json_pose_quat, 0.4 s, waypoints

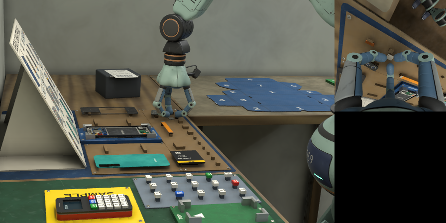R 406 -223 9, 0 0 -100, -11 99 0, 19, tips 0 -18 132, 15 8 132, -15 8 132. Base. Camera 622 1274 435, -13 -96 -26, -99 12 6
{"arm": {"position": [0.406, -0.223, 0.009], "rotation": [0.000, -0.056, 0.998, -0.001], "gripper": 0.019, "thumb": [0.000, -0.018, 0.132], "index": [0.015, 0.008, 0.132], "middle": [-0.015, 0.008, 0.132]}, "base": [0.000, 0.000, 0.000]}

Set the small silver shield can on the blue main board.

{"arm": {"position": [0.406, -0.223, 0.001], "rotation": [-0.001, -0.056, 0.998, 0.000], "middle": [-0.015, 0.009, 0.132]}}
